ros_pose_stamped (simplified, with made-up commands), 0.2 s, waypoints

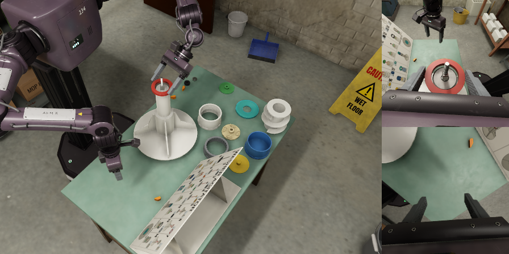R 470 -297 871, 0 1 -100, 72 -70 0, 77. L 489 3 1044, -22 -76 -61, -96 28 0, 80. Base. Camera 954 -664 1915, -26 52 -82, 88 48 2
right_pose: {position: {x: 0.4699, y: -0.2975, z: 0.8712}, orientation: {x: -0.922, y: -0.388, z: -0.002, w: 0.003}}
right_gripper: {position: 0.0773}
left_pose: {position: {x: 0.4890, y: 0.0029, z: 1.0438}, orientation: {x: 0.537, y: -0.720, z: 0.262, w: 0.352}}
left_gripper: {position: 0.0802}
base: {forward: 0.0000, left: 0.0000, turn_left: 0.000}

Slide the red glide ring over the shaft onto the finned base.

right_pose: {position: {x: 0.4698, y: -0.2975, z: 0.8712}, orientation: {x: -0.922, y: -0.388, z: -0.001, w: 0.003}}
left_pose: {position: {x: 0.4892, y: 0.0039, z: 1.0351}, orientation: {x: 0.537, y: -0.720, z: 0.263, w: 0.351}}
left_gripper: {position: 0.0723}
base: {forward: -0.0001, left: -0.0001, turn_left: 0.000}
